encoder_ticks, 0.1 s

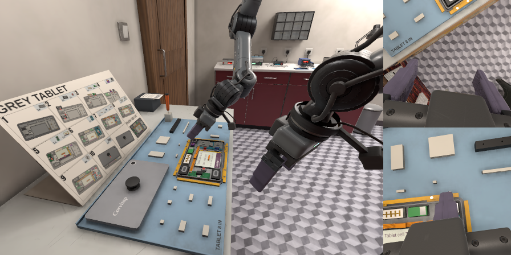R joints 13 22 -95 81 44 -55 61, 304 -79 48, 58 -5 -82, -8 -100 0, 0. L joints -57 20 -3 122 -24 -46 -12, 110 213 138, 18 -21 -96, -77 -64 0, 94. Torso joints 727. Base. Camera 254 511 395, 7 -88 -47, -100 -8 -1
2196,2300,970,2966,2553,1423,2739,0,1397,2270,2012,3435,1779,1522,1915,94,727,0,0,2048

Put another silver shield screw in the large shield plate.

2193,2295,1018,2950,2504,1420,2762,13,1397,2270,2012,3435,1779,1522,1915,94,727,0,0,2048
